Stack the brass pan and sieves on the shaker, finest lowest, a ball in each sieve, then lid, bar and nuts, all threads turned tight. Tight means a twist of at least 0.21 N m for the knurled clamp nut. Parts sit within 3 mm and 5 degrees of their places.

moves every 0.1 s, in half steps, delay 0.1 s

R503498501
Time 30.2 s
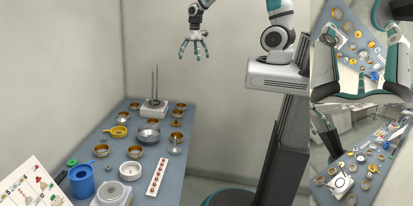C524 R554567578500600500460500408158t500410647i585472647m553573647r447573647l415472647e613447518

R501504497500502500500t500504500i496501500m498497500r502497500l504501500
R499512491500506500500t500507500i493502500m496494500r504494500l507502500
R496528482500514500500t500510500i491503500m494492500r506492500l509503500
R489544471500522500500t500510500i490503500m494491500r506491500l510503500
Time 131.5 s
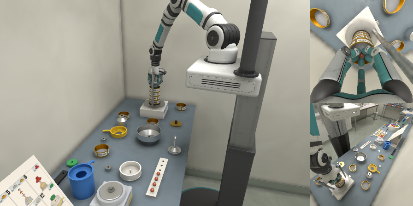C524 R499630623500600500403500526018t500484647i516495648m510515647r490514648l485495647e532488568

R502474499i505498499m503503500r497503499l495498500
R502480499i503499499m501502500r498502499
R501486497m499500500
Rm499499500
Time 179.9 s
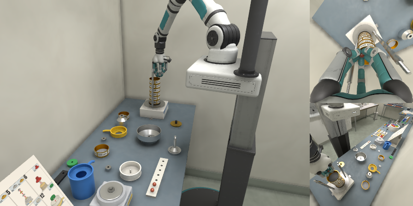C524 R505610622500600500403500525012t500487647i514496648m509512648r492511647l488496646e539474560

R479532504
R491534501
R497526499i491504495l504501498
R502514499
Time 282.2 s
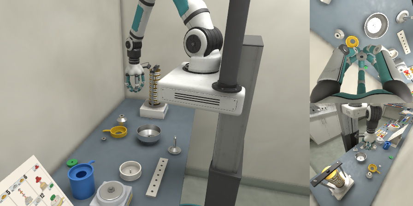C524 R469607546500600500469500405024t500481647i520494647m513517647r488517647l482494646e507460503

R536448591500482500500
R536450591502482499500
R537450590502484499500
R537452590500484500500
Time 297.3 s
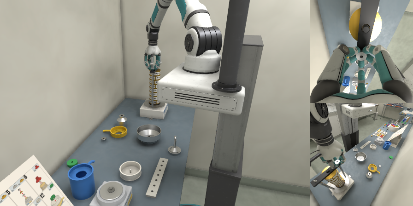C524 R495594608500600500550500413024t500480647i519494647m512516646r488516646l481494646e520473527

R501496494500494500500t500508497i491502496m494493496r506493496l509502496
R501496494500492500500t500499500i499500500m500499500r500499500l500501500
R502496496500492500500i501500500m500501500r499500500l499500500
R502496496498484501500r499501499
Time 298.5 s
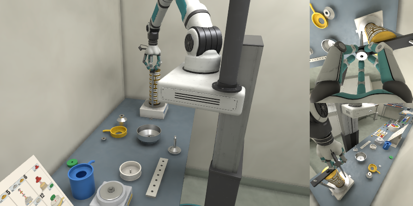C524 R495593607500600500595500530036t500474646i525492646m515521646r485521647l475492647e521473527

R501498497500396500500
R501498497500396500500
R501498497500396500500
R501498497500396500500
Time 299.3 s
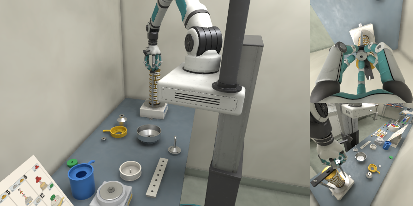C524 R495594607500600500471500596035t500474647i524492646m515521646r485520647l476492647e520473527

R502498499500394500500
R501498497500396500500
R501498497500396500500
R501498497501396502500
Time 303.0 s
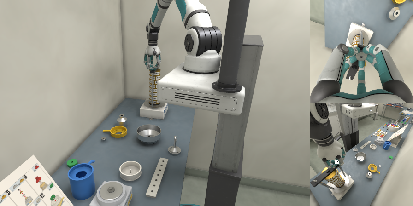C524 R495594608500600500440500580024t500480646i519494646m512516646r489516647l481495646e520474527

R502496496500606500500
R502496496501606502500
R502496496501604502500
R502496496500604500500
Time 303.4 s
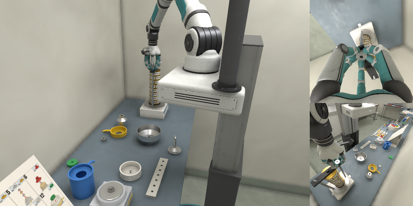C524 R495594608500600500524500597024t500480646i519494646m512516646r488516647l481495646e521474527

R501496497500604500500
R501496497500604500500
R502496496500604500500m487487490r512482488l521503488
R502496496500604500500
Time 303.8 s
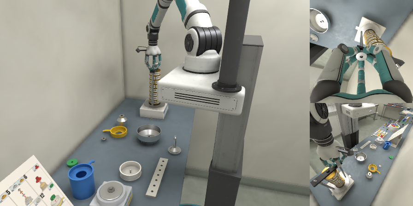C524 R495594608500600500579500561024t500480646i519494646m512516646r488516647l481495647e520474527

R502496496500604500500
R502496496501604502500
R501496497502604499500
R501496497500604500500
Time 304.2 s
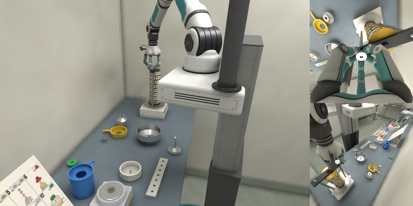C524 R495594608500600500598500478024t500479646i519494646m511516646r488515647l481494647e520474527

R501496497500604500500
R502496496500604500500
R501496497502578499500i482505490r513484488l521505488
R501496497502536499500
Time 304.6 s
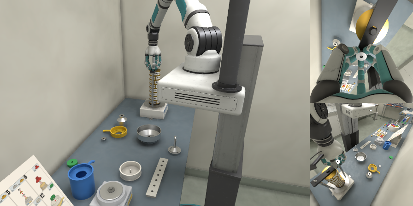C524 R495594608500600500563500422024t500480646i519495646m511516646r488515647l481494647e521474527

hold
hold
R502496496500496500500t500510495i487503493m492490493r510488492l515504492
R502496496500494500500t500503499i496501498m497497498r503496498l504501498
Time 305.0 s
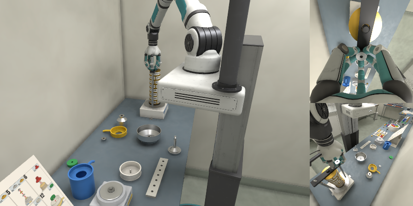C524 R495594608500600500549500413024t500480646i519494646m511516646r488515647l481494647e520474527

R502496496500492500500t500499500i501500500m500501500r500501500l499500500
R501496497500486500500m500501500
R501496497500452500500t500499500i501500500m501501500r500501500
R501498497500416500500l500500499
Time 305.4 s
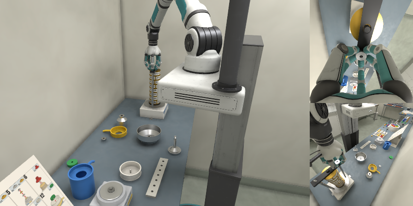C524 R495594608500600500559500419028t500478647i521494647m512518646r486517647l479493647e520474527

R502498496500398500500t500497499i502498499m502502499r499502499l497499499
R502498496500396500500i502498499
R501498497500396500500
R501498497500396500500m500500501
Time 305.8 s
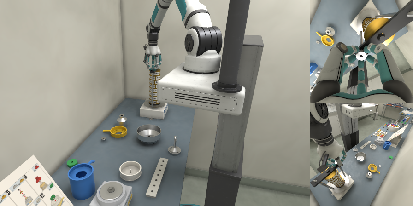C524 R495594607500600500596500471031t500476646i522493646m513519645r486518646l478492646e520474527

R501498497500394500500m501500501r499502500
R501496497500394500500m501500501
R501496497500396500500t500500501i501500501
R502498496498396501500
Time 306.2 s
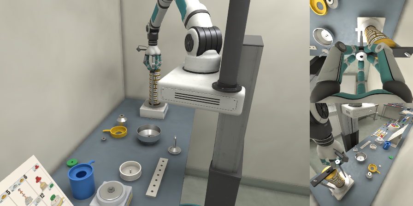C524 R495594607500600500588500547033t500475646i524492646m514520646r485520646l477492646e520474527

R502498496498396501500
R502498499500396500500
R501498497501396502500
R501498497500394500500
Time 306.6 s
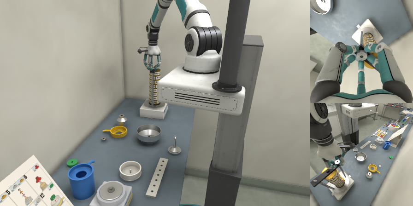C524 R495594608500600500521500598034t500475647i525492647m514520646r485520646l477492646e520474527

R501496497500394500500
R501498497500396500500
R502498496500396500500
R502498496500396500500
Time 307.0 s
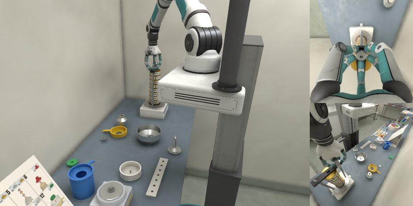C524 R495594607500600500454500589034t500475647i525492647m514520646r485520646l477492646e520474527

R501496497500396500500
R501498497500396500500
R501498497500396500500
R501498497501396502500
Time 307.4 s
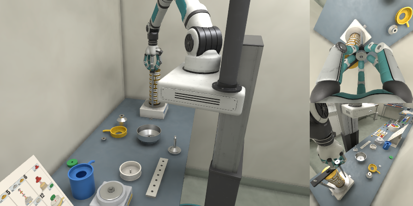C524 R495594607500600500402501522034t500475647i525492647m514520646r485520646l477492646e520474527

R501498497501394502500
R502498496500394500500
R502498496500396500500
R501496497500396500500
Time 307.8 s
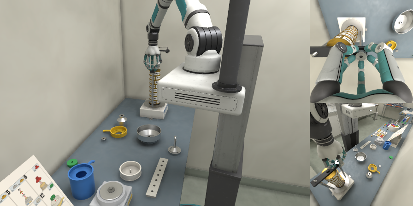C524 R495594607500600500411500455034t500475647i525492647m514520646r485520646l477492646e520474527

R501496497502396499500
R501498497502396499500
R501498497500396500500
R503498498500422500500
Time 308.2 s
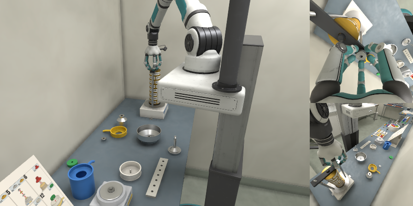C524 R495594607501600500477500403034t500475647i525492647m514520646r485520646l477492646e520474527

R503498498500464500500
hold
hold
R501498497501504502500t500502500i498501500m499499501r501499501l501501501
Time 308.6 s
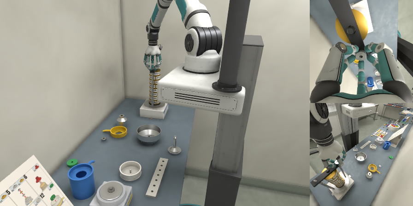C524 R495594608500600500503500400034t500475647i525492647m514520646r485520646l477492646e520474527

R501498497501508502500t500505500i495501500m498497501r503497501l504502501
R502496496500512500500t500505500m497496500r503496500
R502496496500522500500t500505500i494501500m496495500r504495500l506502500
R501498497500554500500t500500499i494502499m496495499r504495499l502500499
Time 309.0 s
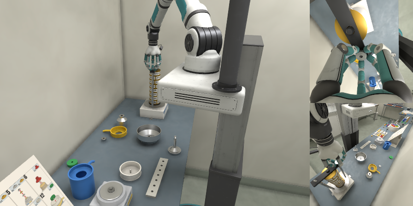C524 R495594608500600500496500400028t500478647i521493647m513517647r487518647l479493648e521474527

R501498497500586500500t500500499i497501500m499499499r501499499
R501500497500600500500t500507497i493503496m495493495r505493495l510502495
R501500497500604500500t500513494i487505491m490488491r509487491l517505491
R501498497500604500500t500516492i481507487m487483488r512482488l523506487
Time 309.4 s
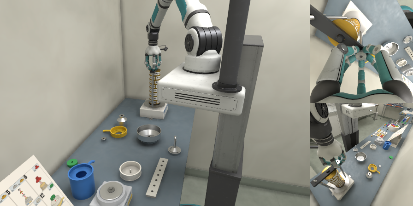C524 R495594607500600500446500416026t500478647i519493647m512516647r488517647l479494647e520474527

R501498497500604500500i481507489
R502496496500604500500i482507490
R502496496500604500500m486485489
R502496496500604500500t500514493l521504488
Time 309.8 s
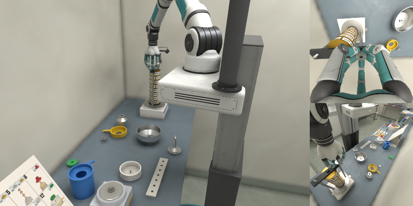C524 R495594607500600500403500478023t500480646i518493646m512515646r489516646l480495647e520474527

R502496496500604500500
R502496496500604500500
R502496496500604500500
R502496496500604500500
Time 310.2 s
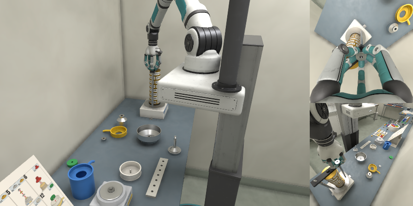C524 R495594607500600500415500552024t500480646i518494646m512515646r488517646l480495647e520474527

R502496496500604500500
R502496496500604500500i482507489m485485488l522503488
R502496496500604500500
R502496496500604500500
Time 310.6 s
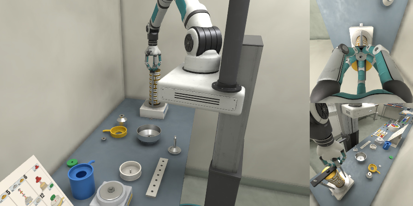C524 R494594608500600500476500597024t500480646i518494646m512515646r488517646l480495647e520474527

R504496495500604500500
R504496495500604500500
R504496495500604500500
R504496495500604500500
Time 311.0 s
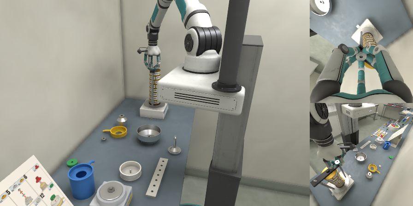C524 R494594608500600500550500586024t500480646i518494646m512516646r488516646l480494647e520474527

R504496495500604500500
R503496493500604500500
R501496494500604500500
R501496494500604500500
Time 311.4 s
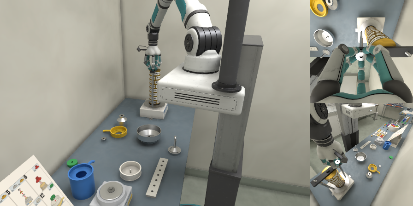C524 R495594608500600500596500527024t500480646i518494646m512516646r488516646l481494647e521474527

R501496494500604500500
R501496494500604500500
R501498494500604500500
R501496494500602500500
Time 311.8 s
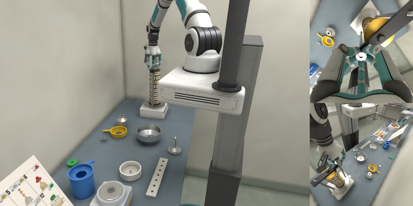C524 R495594608500600500587500451024t500480646i518494646m512516646r488516646l480494647e521474527

R501496494500576500500
R501496494500536500500
hold
hold
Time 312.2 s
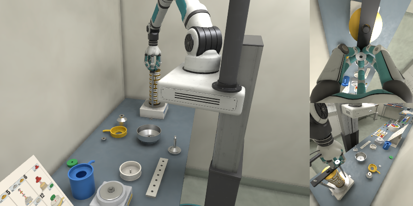C524 R495594608500600500550500413023t500480647i518494646m512515646r488516646l480494647e521474527

R500496496500496500500t500510495i487505492m489490492r508488492l515503492
R500496496500492500500t500503499i496502498m497497498r503496498l505501498
R500496496500490500500t500499500i501500500m501500500r500501500l499500500
R500496496500484500500m501500500
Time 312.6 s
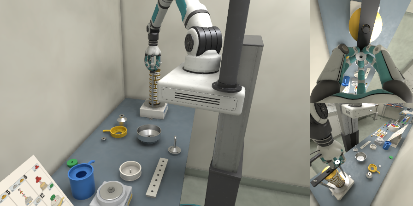C524 R495594608500600500552500415025t500479647i519494646m512516647r487516647l480494647e521474527

R500496496500450500500t500499500m500501500r500501500
R501498497500416500500i500500499m500501499l499500499
R501498497500400500500t500497499i502498499m502502499r498503499l497499499
R501498497500396500500i502498499m503503499l496499499
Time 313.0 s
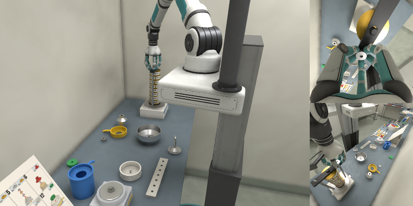C524 R495594608500600500583500445028t500477647i521494647m513518647r487518647l478493647e520474527

R501498497500394500500i502498500r498502500l497499501
R502498496500394500500m501501500
R502496496500396500500l500500501
R502496496500396500500i501500500m500500501r500501500
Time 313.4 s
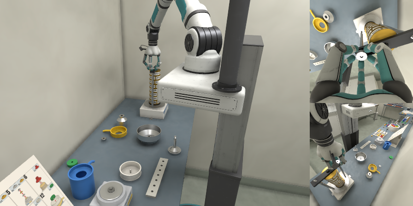C524 R495594607500600500599500511034t500475646i523492646m515520646r485520646l475492647e520474527

R501498497500396500500l501500499
R501498497500396500500
R502498499500396500500
R502498499501396502500
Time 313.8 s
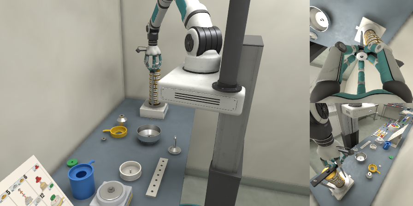C524 R495594607501600500556500583035t500475646i524492646m515520647r485521646l476492647e520474527

R502498496500396500500
R502496496500396500500
R501496497500396500500
R501498497500396500500
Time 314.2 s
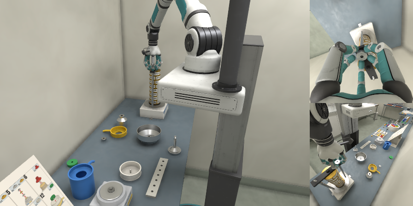C524 R495594607500600500482500598035t500475646i524492646m515520647r485521646l476492646e520474527

R501498497500394500500
R501498497500394500500
R501498497500396500500
R501498497500396500500
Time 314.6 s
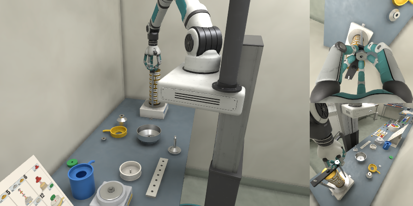C524 R495594607500600500423500564035t500475646i524492646m515520647r485521646l476492646e520474527

R502498496500396500500
R502498496500396500500
R501496497500396500500
R501496497500396500500
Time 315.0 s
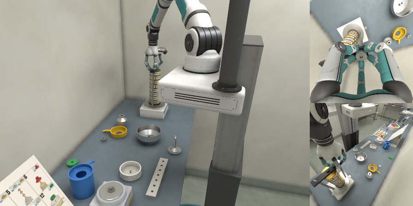C524 R495594607500600500400500492035t500475646i524492646m515520647r485521646l476492646e520474527

R501498497500396500500
R501498497501396502500
R501498497501396502500
R502498496500396500500
